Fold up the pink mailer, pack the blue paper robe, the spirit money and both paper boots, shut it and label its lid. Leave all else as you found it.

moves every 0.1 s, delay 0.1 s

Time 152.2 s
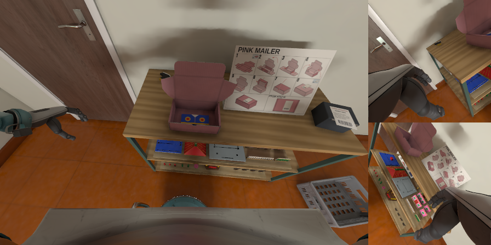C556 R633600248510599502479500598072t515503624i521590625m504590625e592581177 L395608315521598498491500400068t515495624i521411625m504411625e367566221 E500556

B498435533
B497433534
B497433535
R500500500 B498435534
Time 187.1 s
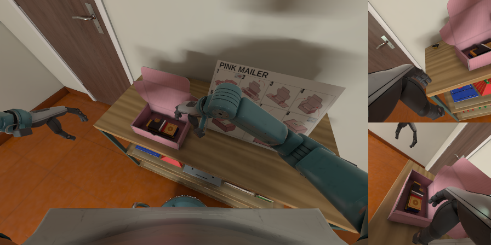C556 R503608319497600499432499574082t515498624i521595626m504596625e584590280 L394608315521598498491500400068t515495624i521411625m504411625e367566221 E500556

R557506499499513500500
R557505498498513501500e545487469
R557505499498513501500e544482467
R557505499499513501500e541478465
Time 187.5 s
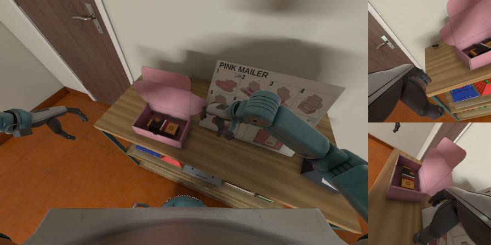C556 R527610318495600498448499585082t515498624i521595626m504596625e603587267 L394608314521598498491500400068t515495624i521411625m504411625e367566221 E500556

R556505499499513501500
R556506499499513501500
R557505499499513501500
R545504499499510501500
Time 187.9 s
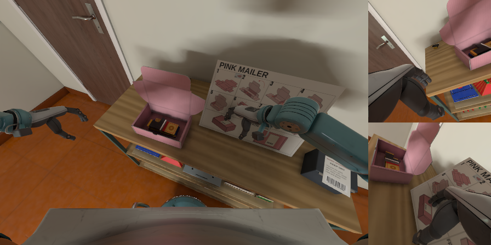C556 R551613318492600498465499594082t515498624i521595626m504596625e620576251 L394608314521598498491500400068t515495624i521411625m504411625e367566221 E500556

R522502499
hold
hold
Rm499501500
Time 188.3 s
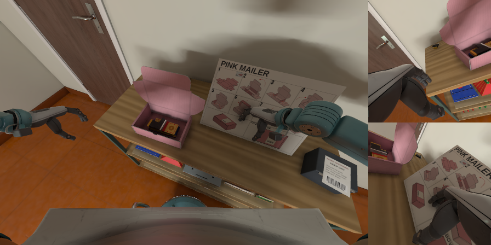C556 R563614317491600498474500596082t515498624i521595626m505595625e626568244 L394608314521598498491500400068t515495624i521411625m504411625e367566221 E500556

R500499501 L500499500
R500494501e498498500 L500494500e503502500
R500486500500501500500e497492497 L500486500e505500499
R500479499e496487496 L500478499501500500500e505493500
